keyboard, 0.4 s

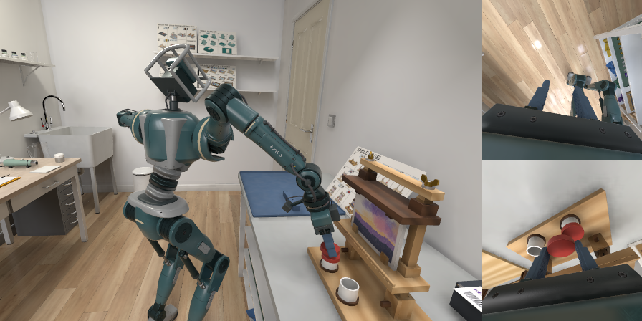R 261 400 572, 37 93 -8, 23 -1 97, 50. L -384 348 1492, 0 100 -1, 81 0 -58, 46. Base. Camera 514, 1 28 96, 100 -3 0

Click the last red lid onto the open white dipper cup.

R> d15 f9 s67 e7 x10
